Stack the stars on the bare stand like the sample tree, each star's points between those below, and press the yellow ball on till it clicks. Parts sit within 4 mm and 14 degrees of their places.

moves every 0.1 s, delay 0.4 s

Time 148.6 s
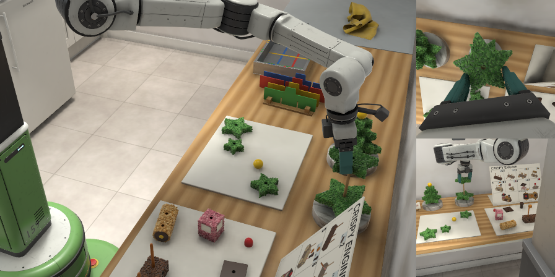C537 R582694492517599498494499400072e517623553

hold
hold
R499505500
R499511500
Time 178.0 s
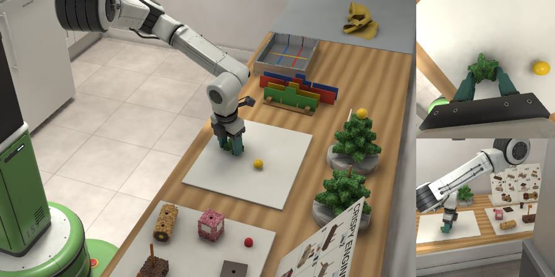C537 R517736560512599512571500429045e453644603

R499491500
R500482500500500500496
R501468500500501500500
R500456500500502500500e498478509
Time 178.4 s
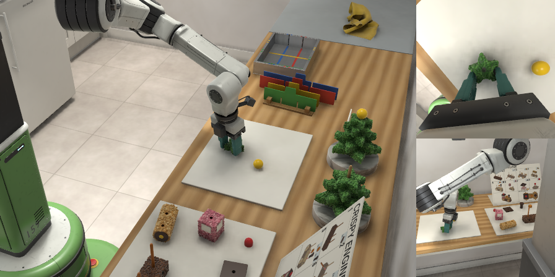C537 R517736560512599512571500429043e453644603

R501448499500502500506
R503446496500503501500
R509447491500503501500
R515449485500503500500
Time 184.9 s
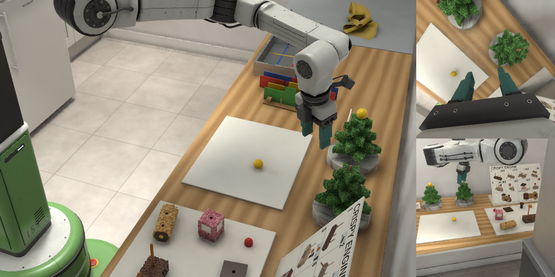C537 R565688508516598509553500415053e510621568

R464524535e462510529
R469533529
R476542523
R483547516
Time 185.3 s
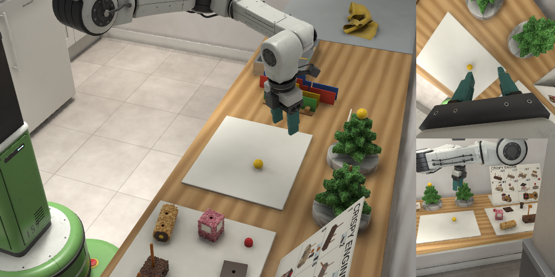C537 R548690525515598509553500415053e496622586

R490548510
R494541505500501500500
R497530502
R499517501
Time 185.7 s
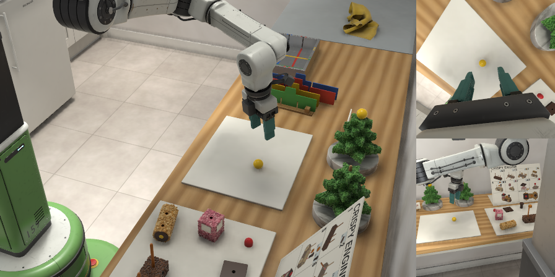C537 R536705537515598509552500415053e481628596

R500507501
hold
R500499500
hold
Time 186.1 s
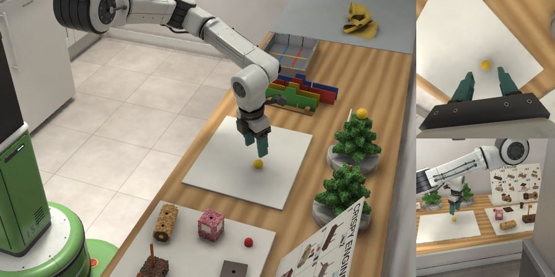C537 R534721539515599509551500414053e476637596

R501503500
R502511500
R502519500
R503523501
R504522502
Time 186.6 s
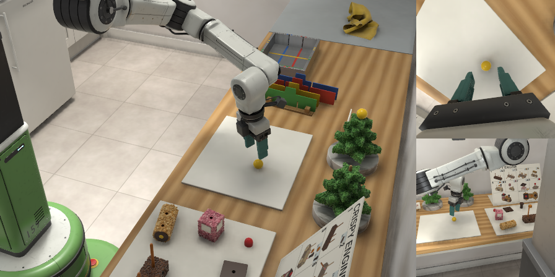C537 R534722539515598509551500414053e476638596

R503517501
R501510501
R500504501
R500501500
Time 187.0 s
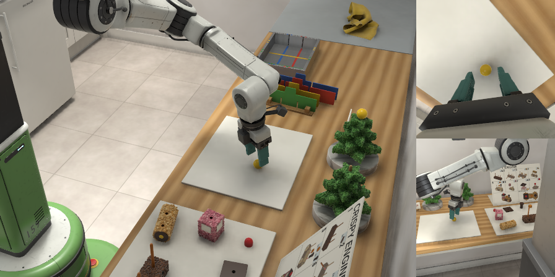C537 R535730539515599509551500414053e476642594

hold
hold
R500499500500499500460
R500499500500500500460
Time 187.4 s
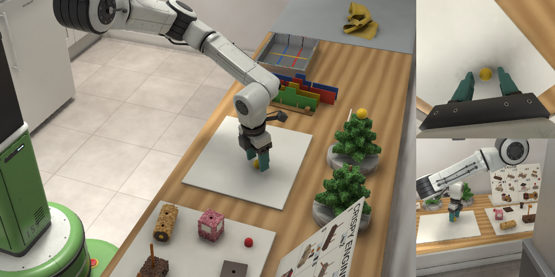C537 R536734540515598509551500414053e476644592

R500500500500500500460
R499500500500500500460
R499500500500500500460
R500499500
hold
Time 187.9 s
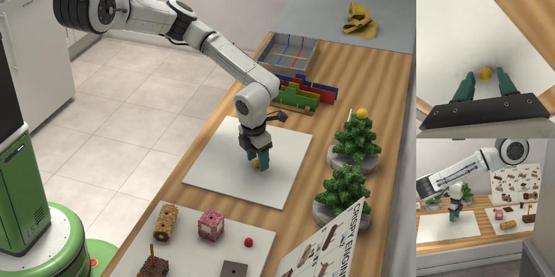C537 R536734540515598509551500414045e477644592

hold
R500496500
R500488500
R500476500
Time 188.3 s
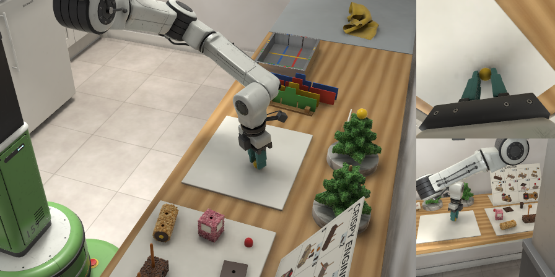C537 R536734540515598509552500414026e476644592

R500464500500502500500
R501455499500504501500
R502449497500504501500
R506448493500504500500
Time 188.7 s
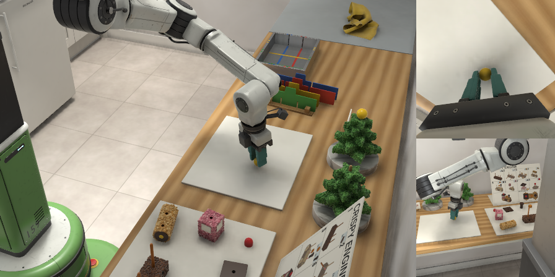C537 R536731540515598509552500414026e477643593

R511450489500505500500
R518455483500505500500
R525461478500505500500
R531469472500505500500
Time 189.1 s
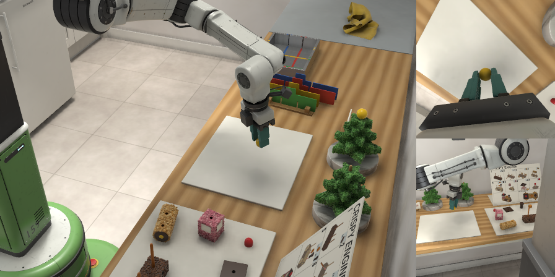C537 R537711539515599508547500412026e478633597

R535478467500505500500
R538487465500505500500
R539493464500505499500e535496464
R539497464500505499500e533496462
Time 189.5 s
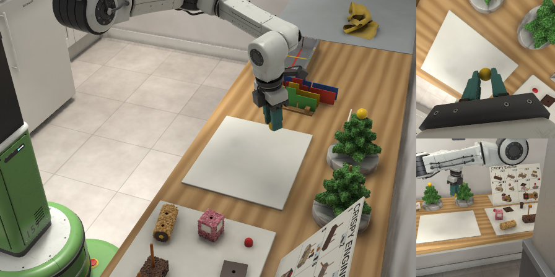C537 R545693531516599507541500409026e486623594

R539499464500505499500e531498459
R540500464500505500500e528500457
R540500464500505499500e525500456
R537501466500504499500e522502455
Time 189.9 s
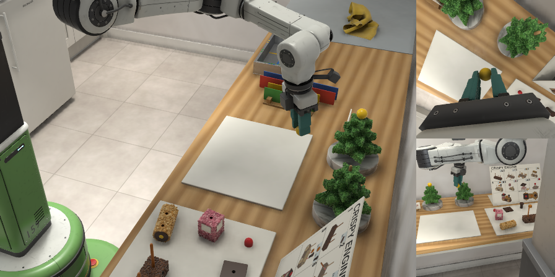C537 R561688516516599506534500406026e501620580

R532504470e517502459
R524507478e512502467
R514509488
R506508496
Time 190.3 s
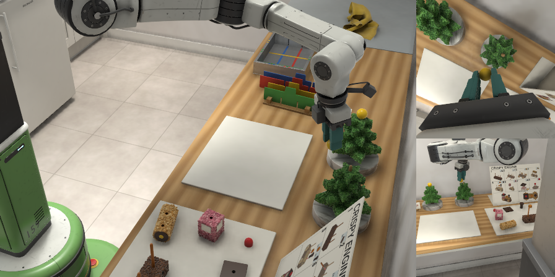C537 R578687500516599505527501404026e514619562

R502505499
hold
hold
hold
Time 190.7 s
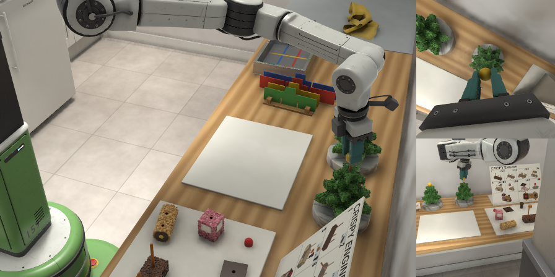C537 R587691492516599505526501403026e519620547

R499501500
R499502500
R499504500
R499505500
R499506500
R500506500
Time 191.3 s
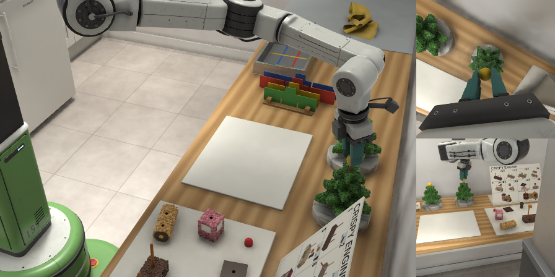C537 R587692492517599505526500403026e519621546

R500506500
R500506500
R500506500
R500508500
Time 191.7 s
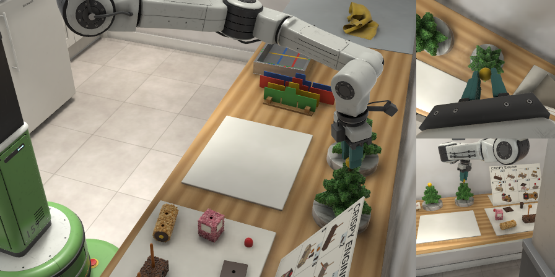C537 R587694492516599505526500403026e519623546

R500510500
R500513500
hold
hold
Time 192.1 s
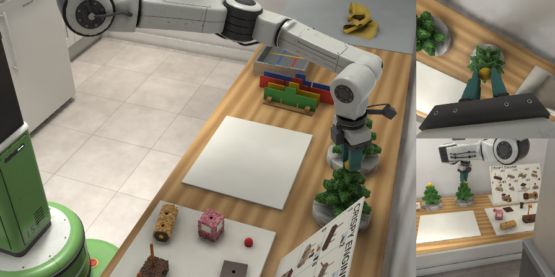C537 R587696492517598505526500403026e519624546

R500509500
R500505500
R500501500
R500498500
R500497500
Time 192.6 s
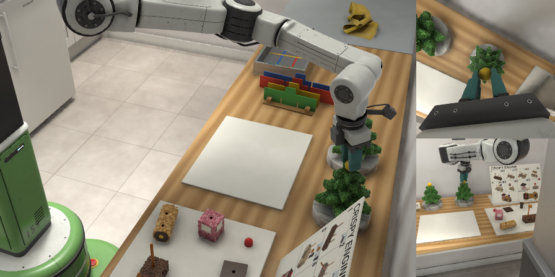C537 R587696492517598505526500403026e519624546

hold
hold
R500497499500500500529
hold
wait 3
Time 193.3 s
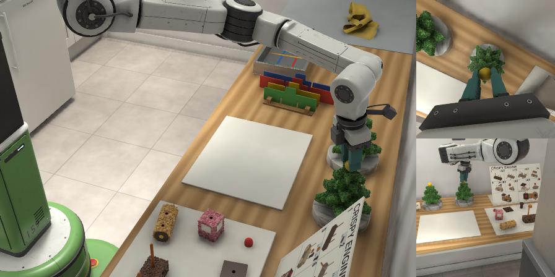C537 R587696492517599505526500403026e519624546

hold
hold
hold
R499495501
R499486501
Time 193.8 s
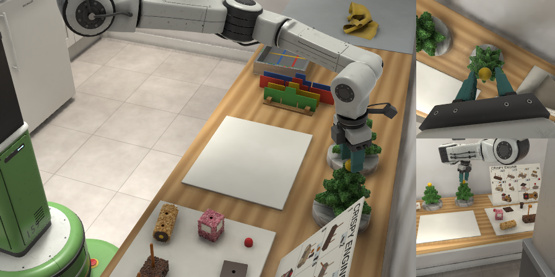C537 R587695491517598504526500403046e519624546

R496474501
R490464501e500480512
R483460503e497476519
R476462504e495477522
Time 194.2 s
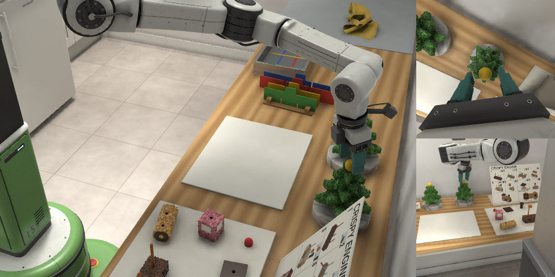C537 R587694491517599505526500403055e519623546

R476469504e494488519
R481477503e494500514
R488486502e496504508
R494494501
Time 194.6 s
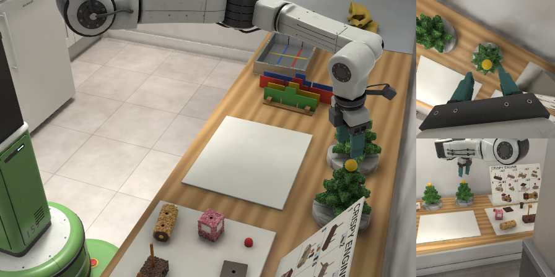C537 R583681492517598505526500403055e518616552

hold
R500500500
hold
hold
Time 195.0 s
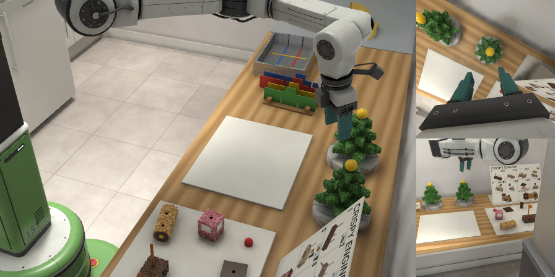C537 R575670494517598504526500403055e516613558

hold
hold
hold
hold
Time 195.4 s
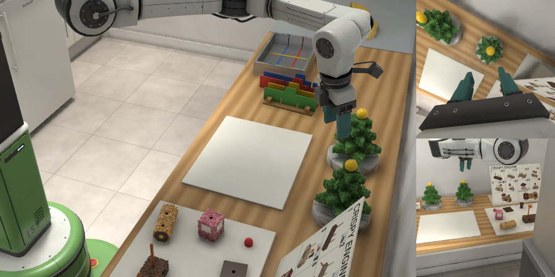C537 R574670494517599505526500403055e516613558

hold
hold
hold
hold
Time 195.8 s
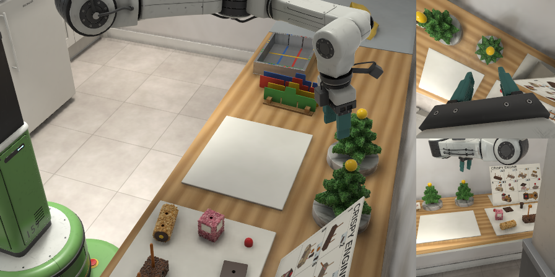C537 R574670494517599505526500403055e516614558

done
